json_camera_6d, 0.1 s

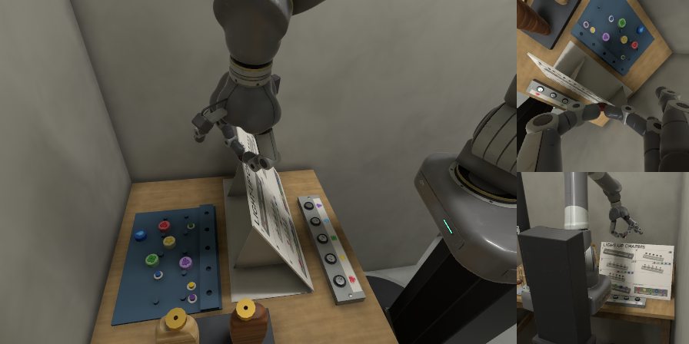R -30 -31 538, -10 62 78, -69 -61 39, 4, tips 0 -16 158, 30 98 176, 0 12 160, -30 95 176. Base. Camera 1451, 4 -77 -64
{"arm": {"position": [-0.030, -0.031, 0.538], "rotation": [-0.717, 0.499, -0.486, -0.690, -0.609, 0.392], "gripper": 0.004, "thumb": [0.000, -0.016, 0.158], "index": [0.030, 0.098, 0.176], "middle": [0.000, 0.012, 0.160], "ring": [-0.030, 0.095, 0.176]}, "base": [0.000, 0.000, 0.000]}

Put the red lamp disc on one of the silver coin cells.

{"arm": {"position": [-0.005, -0.023, 0.532], "rotation": [-0.811, 0.445, -0.380, -0.584, -0.652, 0.483], "gripper": 0.000, "thumb": [0.000, -0.012, 0.156], "index": [0.030, 0.098, 0.175], "middle": [0.000, 0.006, 0.157], "ring": [-0.030, 0.094, 0.176]}, "base": [0.000, 0.000, 0.000]}
